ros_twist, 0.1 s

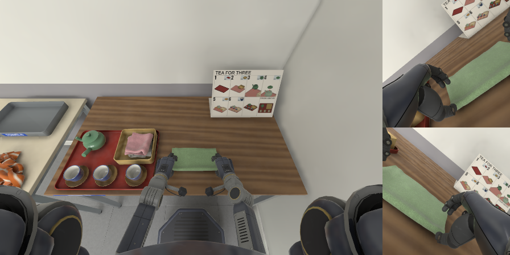R 369 -126 54, 33 10 -94, 93 12 34, 46, tips 15 16 125, 24 78 125, 6 78 126, -10 40 66, -21 40 59. L 367 90 65, 34 -10 -94, -93 11 -35, 44, tips 15 -17 124, 24 -77 125, 7 -77 125, -10 -41 66, -21 -39 59. Base. Head 0 54. Camera 103 0 765, 58 0 -81, 0 -100 0

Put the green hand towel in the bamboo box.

right_twist: {linear: {x: -0.017, y: -0.027, z: 0.055}, angular: {x: 0.00, y: 0.00, z: 0.00}}
right_gripper: {position: 0.050}
right_thumb: {thumb_x: -0.001, thumb_y: -0.014, thumb_z: 0.000}
right_index: {index_x: 0.000, index_y: 0.000, index_z: 0.000}
right_middle: {middle_x: 0.000, middle_y: 0.000, middle_z: 0.000}
right_ring: {ring_x: 0.000, ring_y: 0.000, ring_z: 0.000}
right_little: {little_x: 0.000, little_y: 0.000, little_z: 0.000}
left_twist: {linear: {x: 0.003, y: -0.025, z: 0.041}, angular: {x: 0.14, y: 0.04, z: -0.46}}
left_gripper: {position: 0.047}
left_thumb: {thumb_x: 0.000, thumb_y: 0.000, thumb_z: 0.000}
left_index: {index_x: 0.000, index_y: -0.010, index_z: 0.000}
left_middle: {middle_x: 0.000, middle_y: -0.010, middle_z: 0.000}
left_ring: {ring_x: 0.000, ring_y: 0.000, ring_z: 0.000}
left_little: {little_x: 0.000, little_y: 0.000, little_z: 0.000}
cmd_vel: {linear: {x: 0.000, y: 0.000}, angular: {z: 0.00}}
head: {pan: 0.00, tilt: 0.00}
